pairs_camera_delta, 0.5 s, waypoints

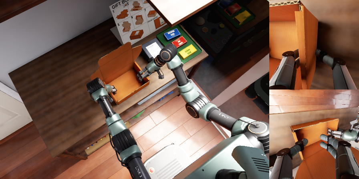R 48 -73 1183, -49 45 74, -71 28 -64, 32, tips 0 -26 146, 12 24 146, -12 24 146. L -147 28 1273, 21 19 96, -80 60 5, 3, tips 0 9 143, 12 -11 144, -12 -11 145. Base. Camera 2089, 1 -34 -94

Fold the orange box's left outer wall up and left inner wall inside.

R: position x=-3 y=+2 z=-1 rotation rx=+0.1 ry=+0.2 rz=-0.1 grip=+1 thumb thumb_x=+0 thumb_y=+0 thumb_z=+0 index index_x=+0 index_y=+0 index_z=+0 middle middle_x=+0 middle_y=-1 middle_z=+0 | L: position x=-2 y=+3 z=+2 rotation rx=-0.1 ry=+0.2 rz=-0.1 grip=-3 thumb thumb_x=+0 thumb_y=-18 thumb_z=-9 index index_x=+0 index_y=+15 index_z=-8 middle middle_x=+0 middle_y=+20 middle_z=-9 | base forward=+4 left=-32 turn_left=+0.0
